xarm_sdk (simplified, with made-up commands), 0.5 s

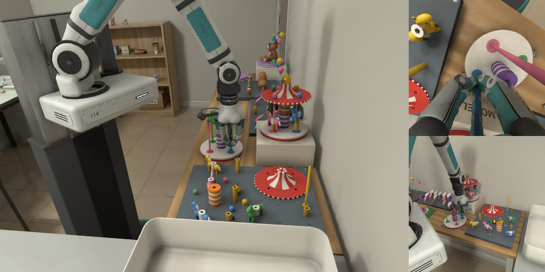R 418 283 43, 0 0 -100, 0 100 0, 0, tips 0 -7 146, 8 -2 147, 4 8 148, -5 7 147, -8 -2 147. Base. Camera 908 -453 533, -56 68 -46, 79 61 -7
arm.set_servo_cartesian([417.8, 282.9, 43.4, -179.8, -0.1, -179.9])
arm.set_gripper_position(2)
arm.move_thumb(0.0, -7.4, 146.1)
arm.move_index(8.0, -2.0, 147.0)
arm.move_middle(4.2, 7.6, 147.9)
arm.move_ring(-5.0, 6.9, 147.1)
arm.move_little(-7.6, -2.4, 146.5)
base.move(0.0, 0.0, 0.0)

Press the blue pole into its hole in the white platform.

arm.set_servo_cartesian([416.1, 281.8, 23.2, -179.9, 0.4, -179.8])
arm.set_gripper_position(0)
arm.move_thumb(0.0, -8.5, 146.1)
arm.move_index(9.1, -2.1, 147.0)
arm.move_middle(4.3, 8.7, 147.9)
arm.move_ring(-5.9, 6.9, 147.1)
arm.move_little(-8.5, -2.4, 146.4)
base.move(-0.2, 0.1, 0.0)
